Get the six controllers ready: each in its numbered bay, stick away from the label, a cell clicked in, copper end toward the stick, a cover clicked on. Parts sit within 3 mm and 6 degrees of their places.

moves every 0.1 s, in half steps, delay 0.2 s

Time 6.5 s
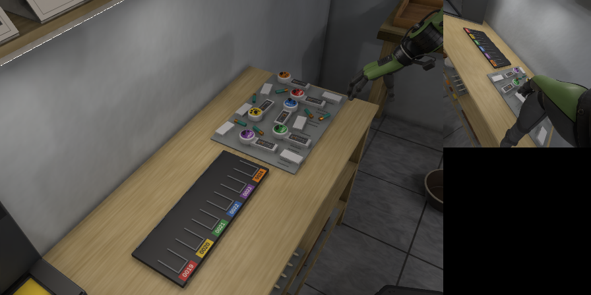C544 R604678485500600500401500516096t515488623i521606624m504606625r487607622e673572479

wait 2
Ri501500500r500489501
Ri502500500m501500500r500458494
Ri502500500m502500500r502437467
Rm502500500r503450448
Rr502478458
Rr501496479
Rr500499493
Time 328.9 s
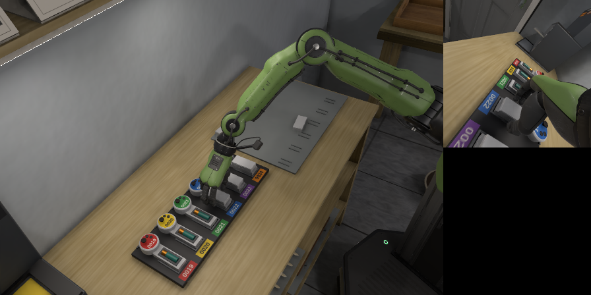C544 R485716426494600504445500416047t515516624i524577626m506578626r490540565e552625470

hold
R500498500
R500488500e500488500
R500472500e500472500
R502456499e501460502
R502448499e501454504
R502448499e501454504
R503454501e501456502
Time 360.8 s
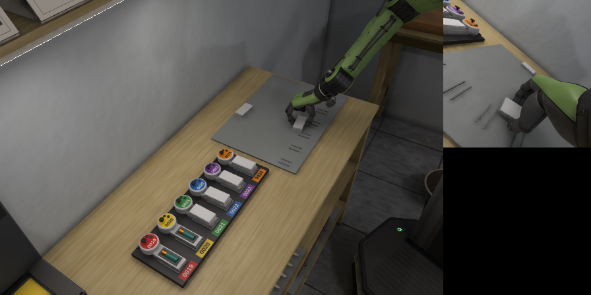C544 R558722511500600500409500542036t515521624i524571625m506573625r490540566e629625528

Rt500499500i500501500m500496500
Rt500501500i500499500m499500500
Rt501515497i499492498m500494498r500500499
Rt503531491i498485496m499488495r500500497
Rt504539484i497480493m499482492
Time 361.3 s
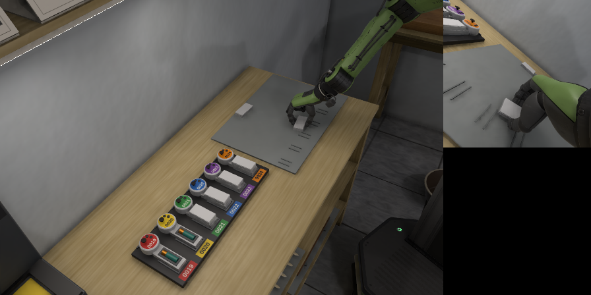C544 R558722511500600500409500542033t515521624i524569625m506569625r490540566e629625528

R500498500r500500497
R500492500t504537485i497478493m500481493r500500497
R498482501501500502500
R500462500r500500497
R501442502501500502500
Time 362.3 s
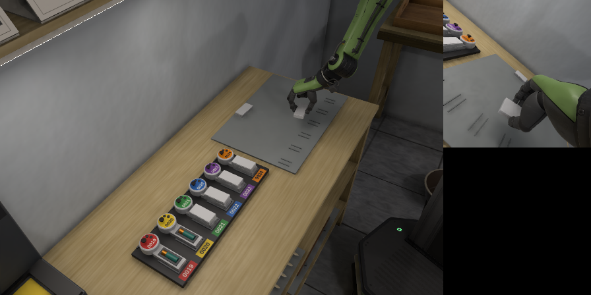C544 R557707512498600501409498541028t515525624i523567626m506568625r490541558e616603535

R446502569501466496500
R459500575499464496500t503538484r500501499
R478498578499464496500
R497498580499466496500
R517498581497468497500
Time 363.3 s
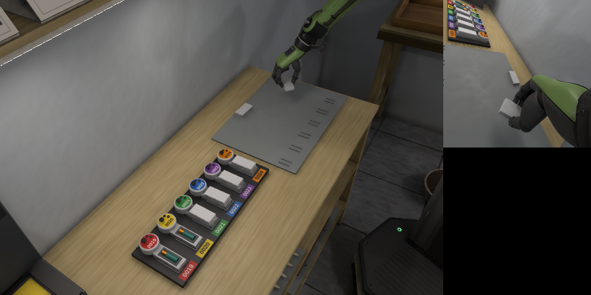C544 R551704550506600499402506483028t514525624i523567626m506568625r490543556e614601534

R528496519497492499500
R514498508
hold
R500498500
hold
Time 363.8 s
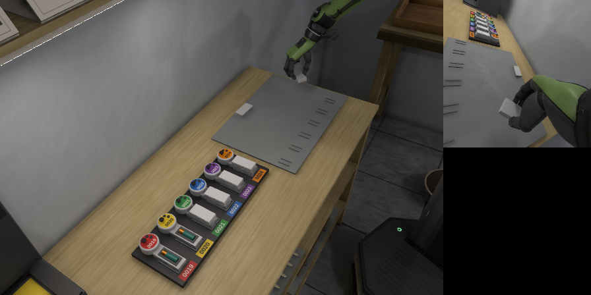C544 R562703559507600496404506472028t514525624i523567626m506568625r490543556e618604535

hold
B506500503
B518500508
B531500514
B542501519
B551501524
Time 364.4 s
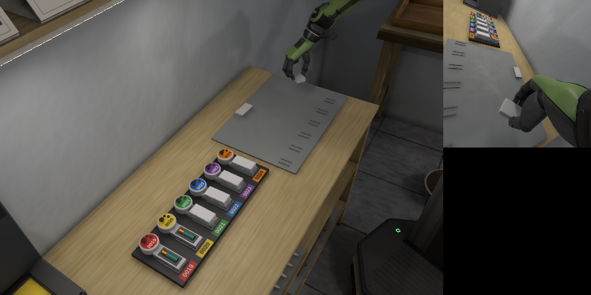C544 R559703557507600496404506471028t514525624i523567626m506568625r490543556e615604533

R496500495502498499500 B558502526
B562502528
B564502527
B564502526
B561502525
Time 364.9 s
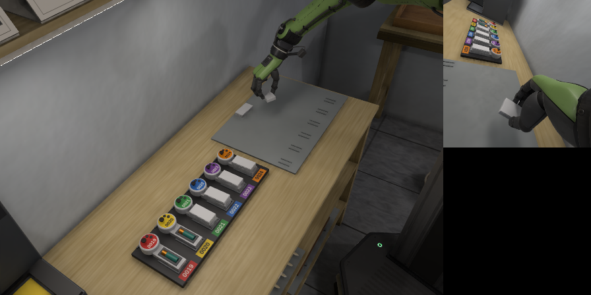C544 R525703527508600497408506462028t514525624i523567626m506568625r490543556e584604509

B554501523
B545501519
R506498504 B535501515
B523500510
B511500503
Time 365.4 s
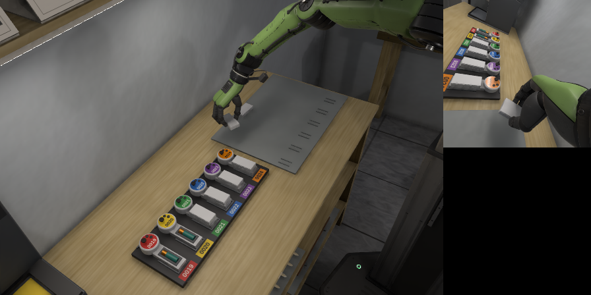C544 R493703492508600499412507454028t514525624i523567626m506568625r490543556e554604480

B503500506
B499500517
R500500500 B499500532
R496500495 B500500546
R495500493500500500500 B500500557
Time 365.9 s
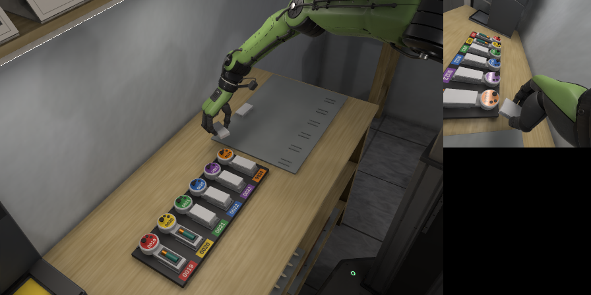C544 R486703483508600498413506450028t514525624i523567626m506568625r490543556e547604472

B500500565
R502498499 B500500571
R502498499 B500500573
B500500574
B500500571
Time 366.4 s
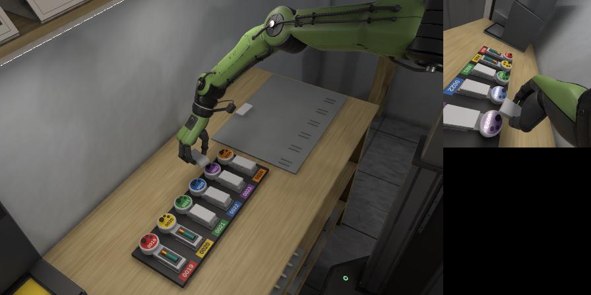C544 R471703453508600500424506435028t514525624i523567626m506568625r490543556e531604452

B500500566
B500500558
B500500547
R501500504 B500500534
B500500520
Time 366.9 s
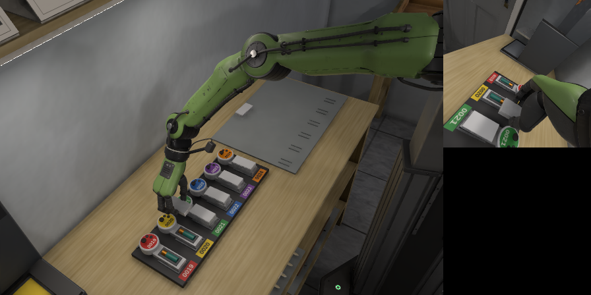C544 R460703408508600502444506417028t514525624i523567626m506568625r490543556e518604424

hold
R499500504
hold
hold
hold
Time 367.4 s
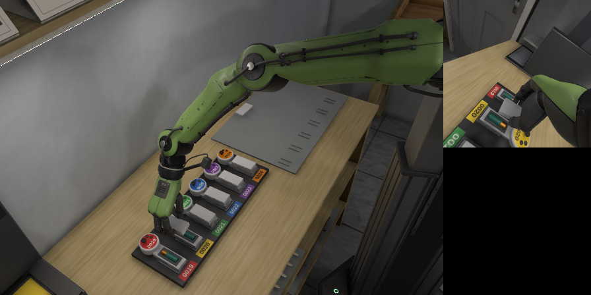C544 R459703393508600503452506413028t514525624i523567626m506568625r490543556e516604416

R511506500499502498500
R520514503499504496500
R527530505497506497500
R531542504494508502500
R522542501496508506500
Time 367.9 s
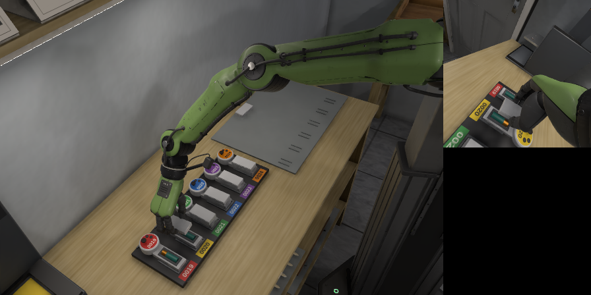C544 R461705394509600502450506413028t514525624i523567626m506568625r490543556e517605417

R508530499498506507500
R502518499500504506500
R500508500
R500502500
hold
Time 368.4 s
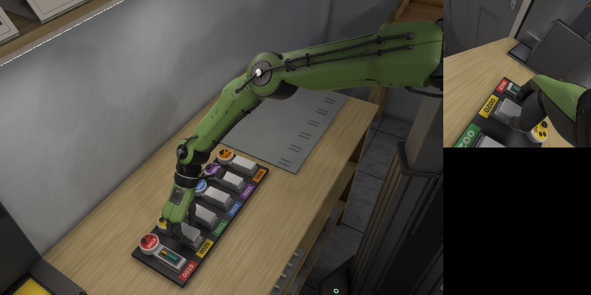C544 R465713394506600499445502416028t514525624i523567626m506568625r490543556e521612419

hold
R500504500501500502500
R500508500
R502508499501500504500
R502508499
R506508500
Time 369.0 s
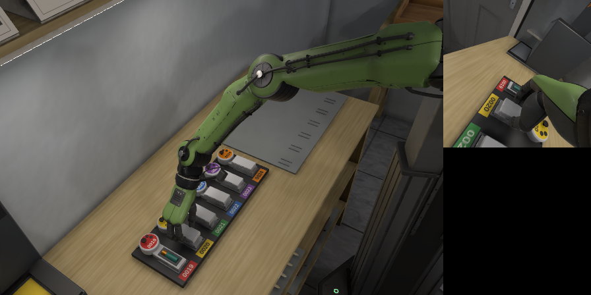C544 R465715394504600499445501417028t514525624i523567626m506568625r490543556e522613419

R511510500500500500500
R513514500
R515516501
R513516502499500498500
R511512502
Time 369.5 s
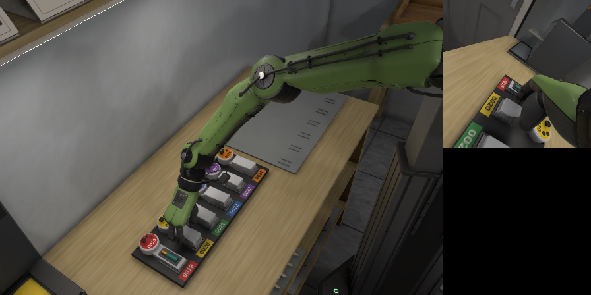C544 R465716394501600500445501417028t514525624i522567626m506568625r490543556e523614420

R505506502
R499500503
R499498503
R499500503
hold
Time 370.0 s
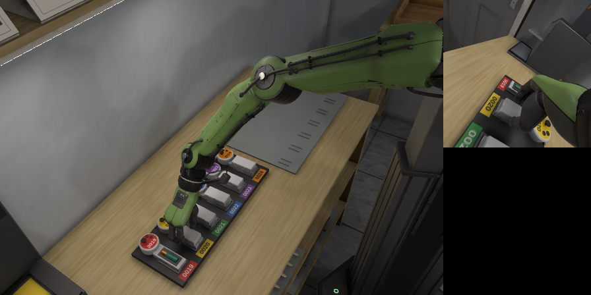C544 R465716394502600499445500417028t514525624i523567626m506568625r490543556e523614419

hold
Rt503529490i499484495m500486495
Rt501510498i500494499m500495499
Rt500499500i500501500m500501500
Rt500498500i499502500m500502500
Rt500497500i499503500m500503500
Rt500497500i499504500m500504500
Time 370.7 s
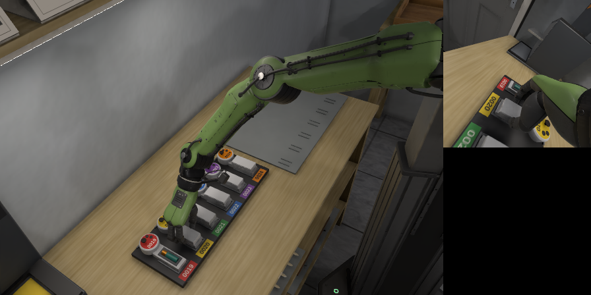C544 R465716394502600499445500417031t514523624i523569626m506569625r490543556e523614419

Rt500492500i500509500m500510500r500498504
Rt501494500i501507500m500507500r500499505
Ri501504500m500502500r500500506
Rt501500500r500499506
R499498498
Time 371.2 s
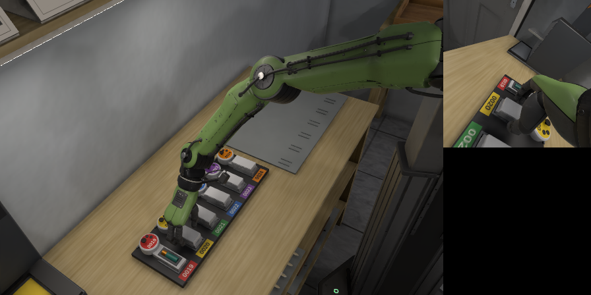C544 R465717394502600499445501417047t514516624i523577626m506579625r490541559e523614420

R497488499501498497500r500499503
R493472498502496493500
R479448489502494489500
R466434472500492489500
R471458432493496498500
